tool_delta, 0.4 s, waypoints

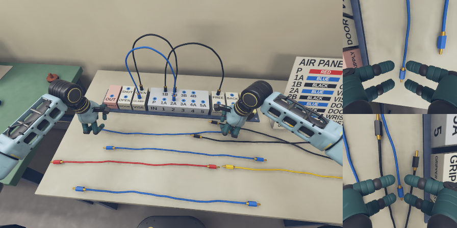R 219 589 359, -14 98 10, 18 -8 98, 13, tips 19 -14 109, 19 14 109, -19 14 109, -19 -14 109. L -289 590 373, 11 99 13, -9 14 -99, 16, tips 19 16 109, 19 -16 109, -19 -16 109, -19 16 109. Base. Head 0 54. Camera 643, 0 81 58, 100 0 0

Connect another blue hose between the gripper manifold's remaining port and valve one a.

R484495562510482487501t500500501i500500500m500500500r500498500 L496513562484490511499t500500500i500500500m500500500r500500500 B500500500
